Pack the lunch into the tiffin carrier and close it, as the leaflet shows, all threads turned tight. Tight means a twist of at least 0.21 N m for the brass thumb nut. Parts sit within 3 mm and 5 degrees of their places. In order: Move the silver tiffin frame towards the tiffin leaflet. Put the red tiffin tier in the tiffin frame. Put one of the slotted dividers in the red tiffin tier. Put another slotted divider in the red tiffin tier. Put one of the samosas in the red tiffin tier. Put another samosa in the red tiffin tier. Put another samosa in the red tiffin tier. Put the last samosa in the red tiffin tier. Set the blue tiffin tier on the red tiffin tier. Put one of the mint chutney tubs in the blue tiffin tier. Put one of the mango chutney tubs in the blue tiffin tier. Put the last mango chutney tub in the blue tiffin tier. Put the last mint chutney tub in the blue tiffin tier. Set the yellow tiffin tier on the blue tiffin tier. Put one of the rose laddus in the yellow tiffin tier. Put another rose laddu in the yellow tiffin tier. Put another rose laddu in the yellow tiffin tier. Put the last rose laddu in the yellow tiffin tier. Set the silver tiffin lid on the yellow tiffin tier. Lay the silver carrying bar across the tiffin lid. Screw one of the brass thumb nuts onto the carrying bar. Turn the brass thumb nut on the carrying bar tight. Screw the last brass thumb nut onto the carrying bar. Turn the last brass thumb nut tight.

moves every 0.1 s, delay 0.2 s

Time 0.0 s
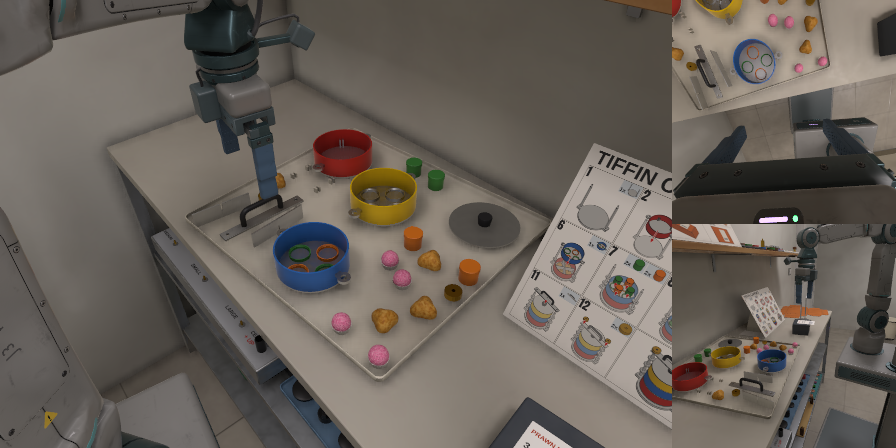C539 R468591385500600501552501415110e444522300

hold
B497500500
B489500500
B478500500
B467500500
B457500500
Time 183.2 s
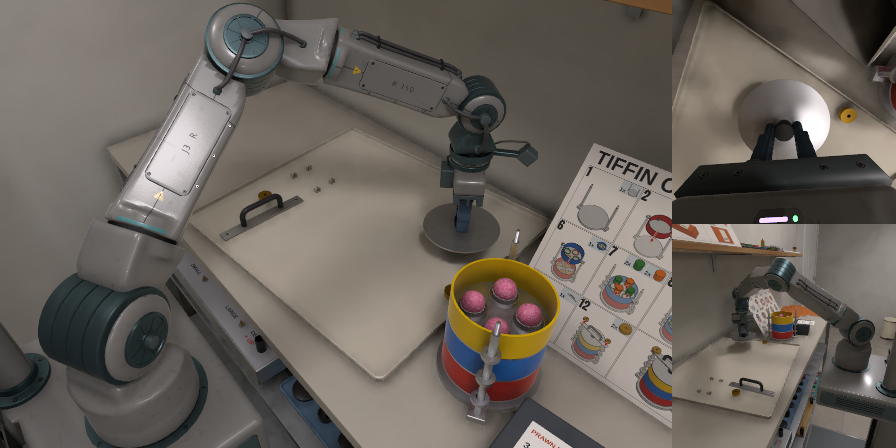C539 R547650426501600501485501401027e466564415

R464468459e467462473
R466468458e468464470
R468468457e470466466
R472467455e472469462
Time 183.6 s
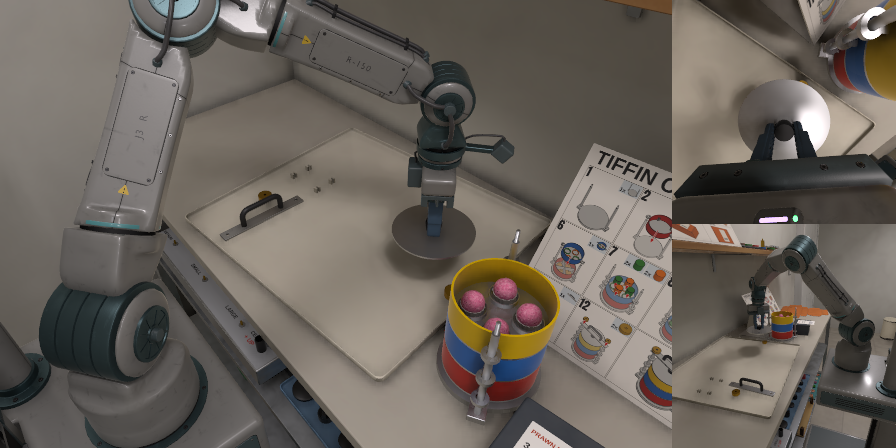C539 R531637408501600501485501401027e451547405

R478467452e477473460
R491470449e489480464
R507474449e503488473
R529481455e524499490
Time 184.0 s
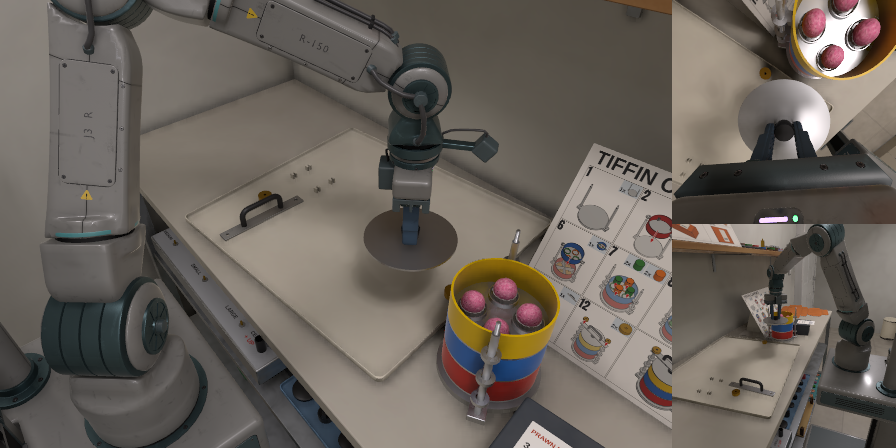C539 R521623388501600501486501401027e439533389

R545488463e541510504
R553495471e551518511
R552499476e551521509
R539507483e541518505
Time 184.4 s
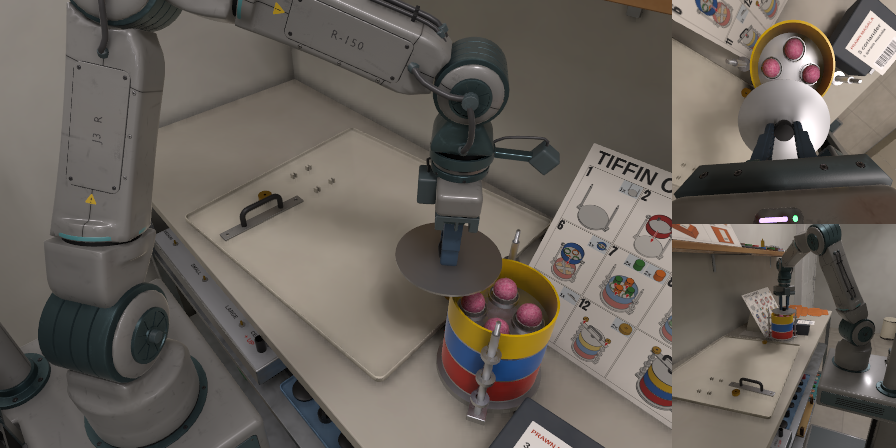C539 R534616371500600500485500401027e448532383

R524515490e527514504
R511514496
R503509499
R500504500
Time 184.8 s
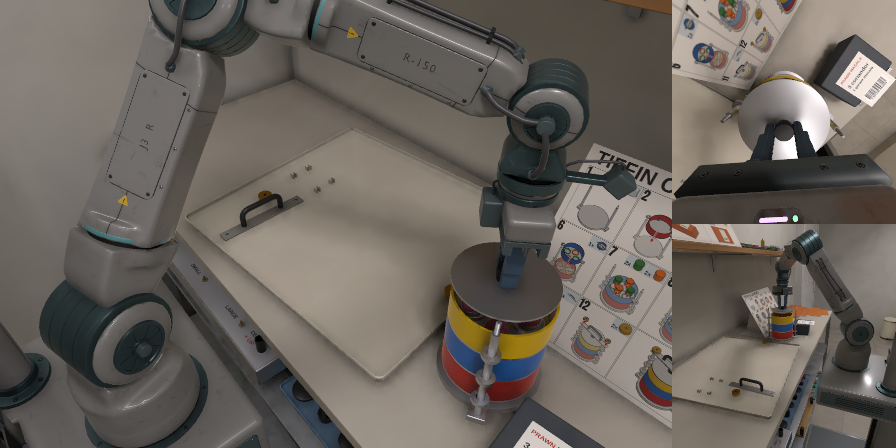C539 R549621364500600500486500401027e466540386

hold
hold
hold
R499504500500501500500
R499509500
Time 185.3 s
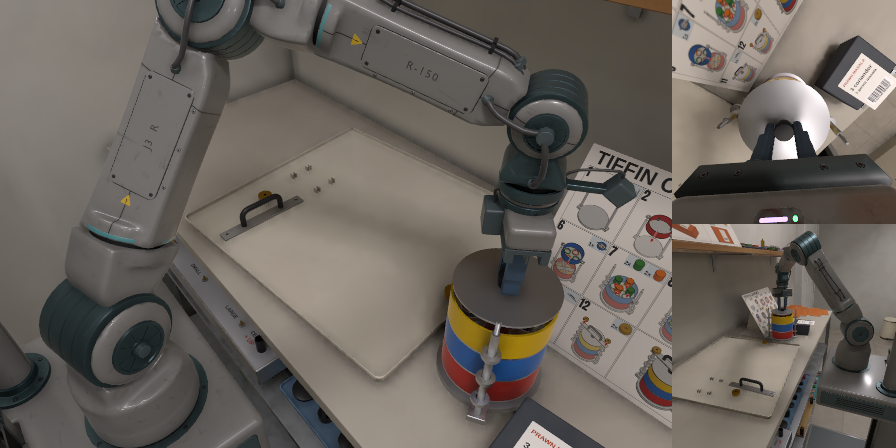C539 R550622364501600500485500401027e467541387

R500510500
R500508500
hold
R500501500
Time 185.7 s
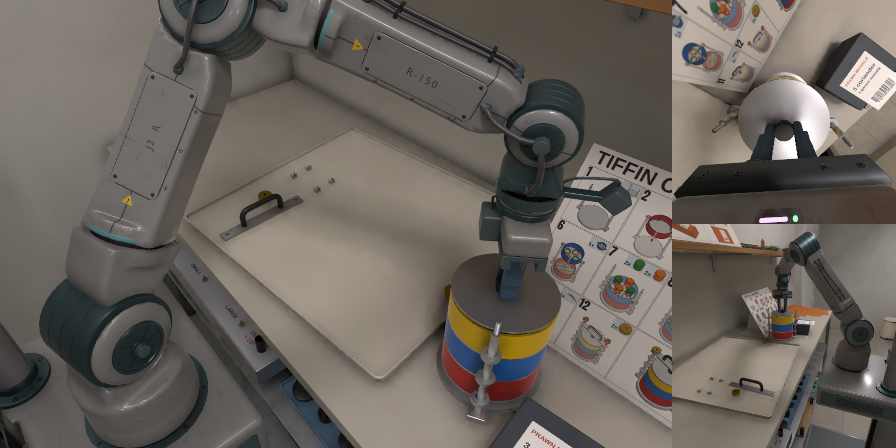C539 R549625364500600500485500401027e468542387

hold
hold
R500500500500500500512
hold
hold
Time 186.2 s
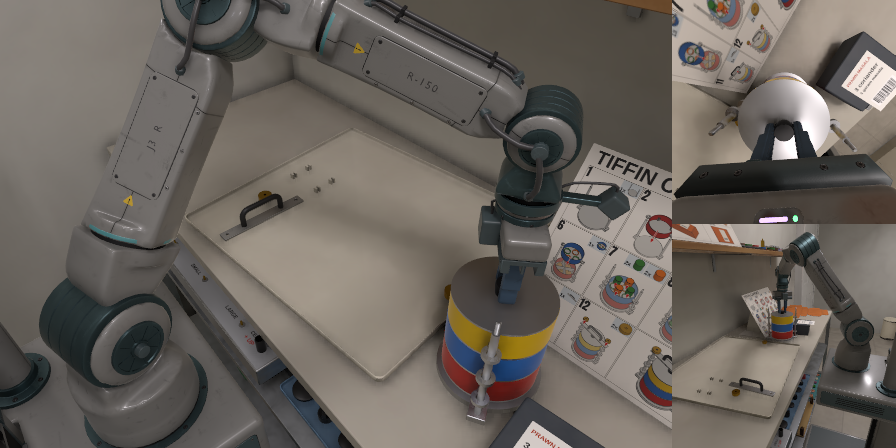C539 R549627364500600500485500401027e468542388

hold
R500496500
R500488500
R496476501
R489464504
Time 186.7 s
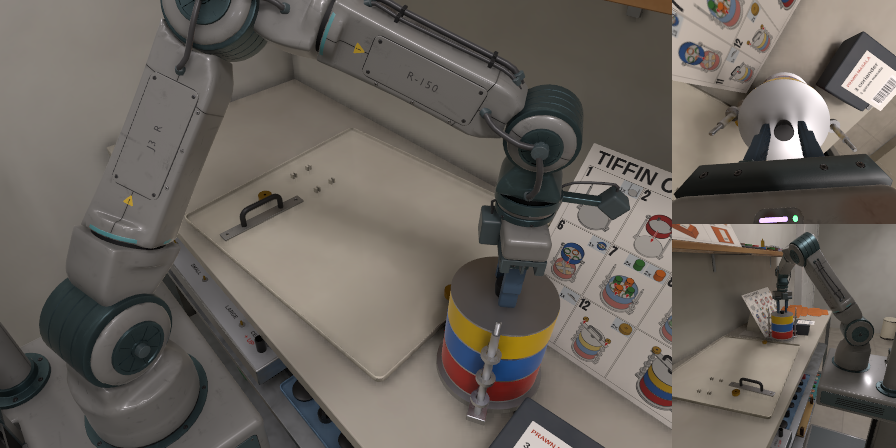C539 R549626364500600500485500401039e468542388

R474467512e466482494
R457483521500498500500e452480493
R449499531500495500492e447480490
R449509537500492500500e452483488
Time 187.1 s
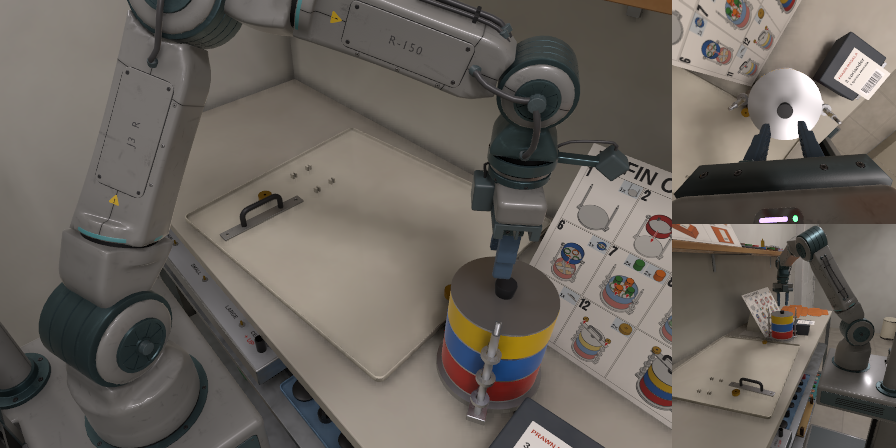C539 R544613367501600500485500401039e459536385

R453515541500490501500e460488489
R456518544500488501500e467493491
R458519545500487501500
R458518545500487500500
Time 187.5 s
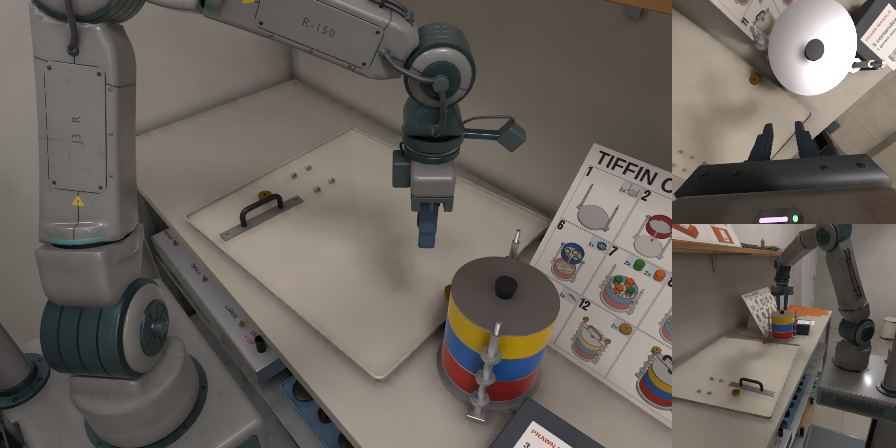C539 R522616382501600501495501400031e438529380

R458518545500487500500
R458518545500487500500e480501503
R459518546500487501500e481503508
R458518546500487501500e483505510
